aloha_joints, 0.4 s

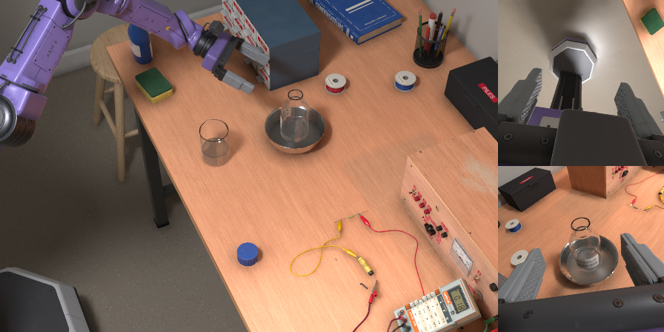R joints 127 8 -21 87 -64 -61 -30, 525 -612 189, 0 -92 -39, -100 0 0, 94. L joints 147 -15 35 33 51 -147 94, 489 -8 517, 0 0 -100, 0 -100 0, 94. Torso joints 737. Camera -813 -1133 1551, 60 24 -76, 35 -94 -2
[2.569, -0.259, 0.619, 0.567, 0.890, -2.571, 1.634, 1.00, 2.215, 0.142, -0.359, 1.517, -1.111, -1.061, -0.518, 1.00, 0.737]

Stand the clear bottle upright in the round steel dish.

done
